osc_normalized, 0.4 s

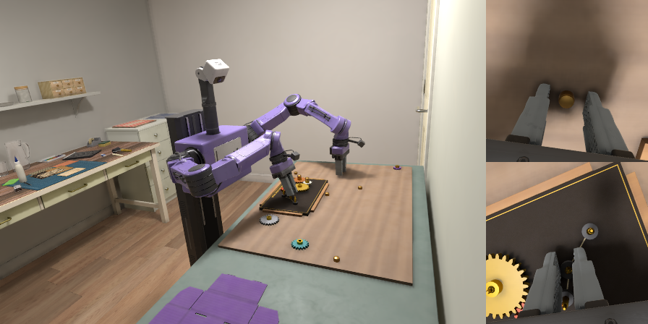R 474 -69 855, 34 -1 -94, -5 -100 0, 18. L 549 275 825, 0 0 -100, 0 -100 0, 38. Base. Camera 1012 -1064 1356, -58 76 -31, 81 57 -11

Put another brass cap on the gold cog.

[0.002, 0.000, -0.056, 0.000, 0.000, 0.000, 1.00, 0.001, 0.000, -0.002, 0.000, 0.000, 0.000, 0.99, 0.000, 0.000, 0.000]
